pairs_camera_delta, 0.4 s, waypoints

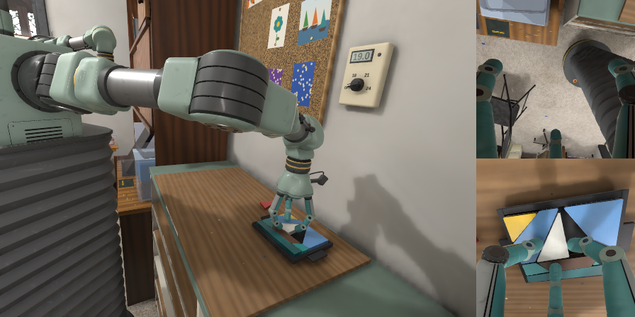R 134 170 593, -8 95 29, -12 28 -95, 38, tips 0 -28 147, 23 13 146, -23 13 146. L -548 -250 948, -8 95 29, 91 19 -37, 142, tips 0 82 147, 71 -41 147, -71 -41 147. Base. Camera 374, 8 -95 -29

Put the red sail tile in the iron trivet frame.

R: position x=+1 y=-7 z=-2 grip=+3 thumb thumb_x=+0 thumb_y=+0 thumb_z=+0 index index_x=+1 index_y=+1 index_z=+0 middle middle_x=-2 middle_y=+1 middle_z=+0 | L: position x=+0 y=+0 z=+0 rotation rx=+0.0 ry=+0.0 rz=-0.1 | base forward=+0 left=+0 turn_left=+0.0
